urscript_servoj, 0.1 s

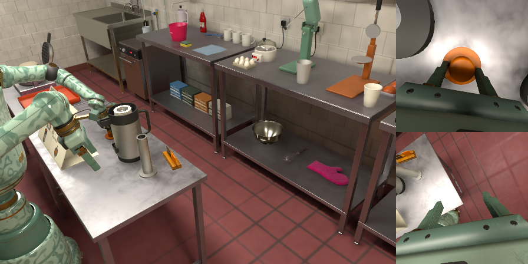R joints 101 69 -76 96 -127 110 -16, 514 -406 365, 32 6 -94, 15 -99 -1, 88. L joints 77 51 -104 88 -133 68 54, 503 337 27, 17 8 -98, 43 -90 0, 60. Torso joints 369. Base. Camera 679 -1271 925, 16 84 -52, 97 -23 -6
servoj([1.7643, 1.2004, -1.3342, 1.6820, -2.2178, 1.9119, -0.2805]) # right
rq_move(51) # right
servoj([1.3426, 0.8879, -1.8091, 1.5379, -2.3224, 1.1941, 0.9502]) # left
rq_move(115) # left
set_torso([0.369])
set_base([0.000, 0.000, 0.0000])

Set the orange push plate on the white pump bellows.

servoj([1.3429, 0.8883, -1.8092, 1.5379, -2.3215, 1.1946, 0.9492]) # left
rq_move(151) # left
set_base([0.000, 0.000, -0.0001])
